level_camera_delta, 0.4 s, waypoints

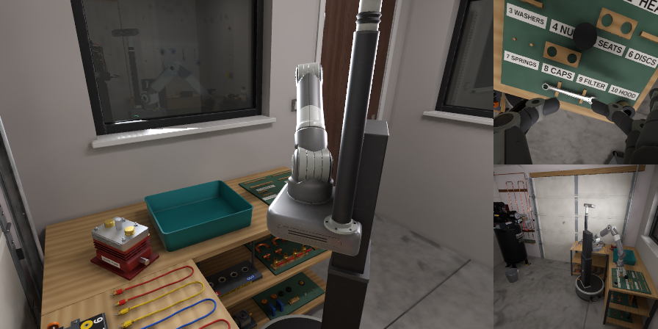R 343 626 1417, -1 100 0, 67 1 74, 53, tips 0 -39 162, 30 124 157, 0 37 163, -30 123 158. Base. Camera 753, 0 35 94, 100 0 0

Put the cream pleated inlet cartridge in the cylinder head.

R644513560501500500499t500500499i500500500m500501500r500502498 B500500500
